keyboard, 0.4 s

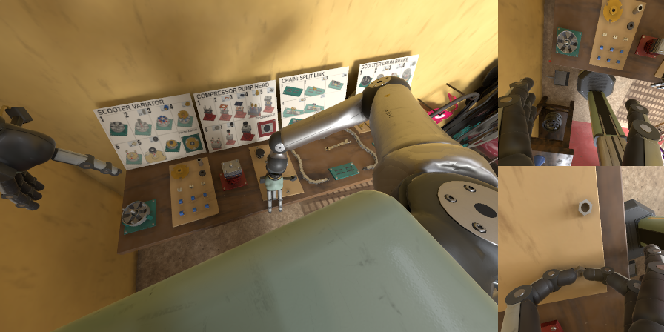R 105 731 329, 2 100 -6, 11 -6 -99, 8, tips 0 -15 128, 23 90 139, 0 11 130, -23 91 138. L -370 317 165, 0 100 0, 92 0 39, 126, tips 0 76 145, 23 -74 147, 0 -74 147, -23 -74 147. Base. Head -23 57. Camera 739, 0 84 54, 100 0 0

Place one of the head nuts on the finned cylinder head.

R> r14 x8 index 0 -3 2 ring 0 -3 2
